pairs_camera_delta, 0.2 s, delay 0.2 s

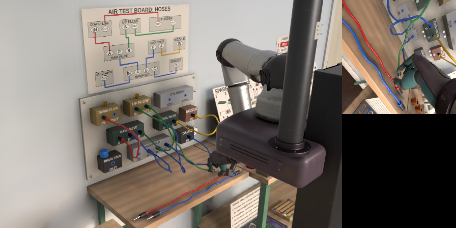R 185 238 1435, 3 69 72, -84 -38 39, 8, tips 15 31 124, 15 63 126, 7 44 74, -10 40 66, -21 39 60. Base. Camera 1604, 0 -94 -35

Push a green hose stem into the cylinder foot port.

position x=-1 y=-8 z=+8 rotation rx=+7.9 ry=+5.4 rz=+11.0 grip=+1 thumb thumb_x=+0 thumb_y=-1 thumb_z=+0 index index_x=+0 index_y=+0 index_z=-1 middle middle_x=+0 middle_y=+0 middle_z=+0 ring ring_x=+0 ring_y=-1 ring_z=+0 little little_x=+0 little_y=+0 little_z=+0 | base forward=+0 left=+0 turn_left=+0.0
